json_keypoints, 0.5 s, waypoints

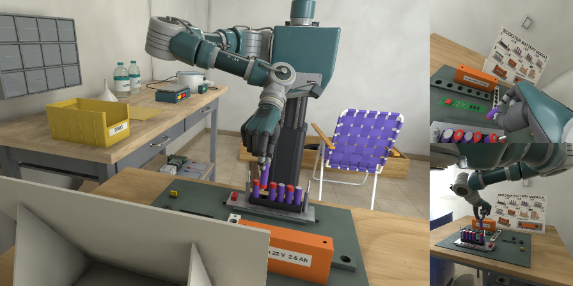R 470 -31 970, 15 8 -99, 95 -29 12, 4, tips 15 34 124, 16 61 125, 7 45 63, -10 42 56, -22 42 51. Base. Camera 1102 28 1250, -90 -26 -35, -29 96 4
{"arm": {"points": [451.8, -40.4, 1088.7, 458.2, -27.6, 968.9, 480.9, -34.5, 971.8], "thumb": [14.9, 34.0, 123.9], "index": [16.2, 61.4, 125.0], "middle": [6.9, 44.5, 63.2], "ring": [-10.4, 42.3, 56.0], "little": [-21.9, 41.8, 50.5]}, "base": [0.0, 0.0, 0.000]}

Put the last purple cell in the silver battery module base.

{"arm": {"points": [417.0, -44.1, 1090.6, 422.1, -30.2, 971.1, 442.0, -30.5, 973.6], "thumb": [16.7, 49.0, 118.9], "index": [18.0, 46.6, 119.7], "middle": [6.9, 44.0, 63.6], "ring": [-10.2, 42.1, 56.2], "little": [-21.5, 41.8, 50.5]}, "base": [0.0, -0.2, 0.000]}
